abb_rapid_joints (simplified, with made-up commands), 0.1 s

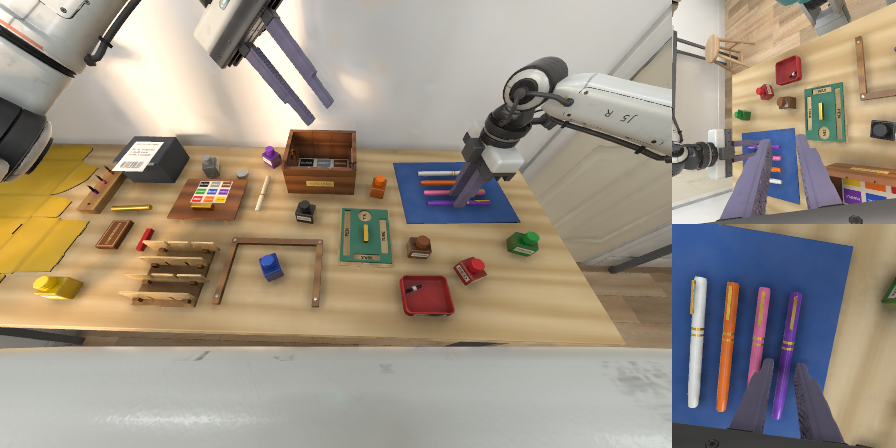R joints 89 51 -94 89 -91 85 127, 507 -302 34, 0 0 -100, -100 -2 0, 25. L joints 89 25 -61 68 -59 99 -128, 483 31 270, -30 -64 -71, -8 76 -65, 29. Torso joints 299. Base. Head 0 56. Camera 141 0 456, 56 0 -83, 0 -100 0
T_ROB_R: MoveAbsJ [88.8,51.1,-93.8,89.2,-90.8,85.4,127.1], v10, fine, tool0;
T_ROB_R: g_MoveTo 25.2;
T_ROB_L: MoveAbsJ [89.0,24.7,-61.2,67.5,-58.9,98.5,-128.5], v10, fine, tool0;
T_ROB_L: g_MoveTo 28.7;
Set_torso [298.9];
Set_base [0.0,0.0,0.0];
Set_head [0.0,55.9];

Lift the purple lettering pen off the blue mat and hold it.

T_ROB_R: MoveAbsJ [87.2,51.0,-94.2,89.0,-91.8,83.7,127.2], v100, fine, tool0;
Set_base [-0.1,0.0,0.0];
Set_head [-0.1,55.9];
